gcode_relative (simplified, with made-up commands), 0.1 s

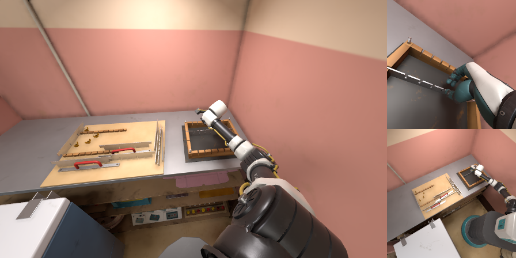R 466 -652 82, 0 -5 -100, 67 -74 3, 13, tips 14 33 124, 24 61 126, 7 60 125, -10 40 66, -22 39 59. Base. Head -45 38. Camera 67 -68 630, 53 -56 -64, -71 -70 2

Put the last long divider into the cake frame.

G91 G1 X0.0 Y-0.3 Z4.1 A0.0 B0.0 C0.0 S13.1
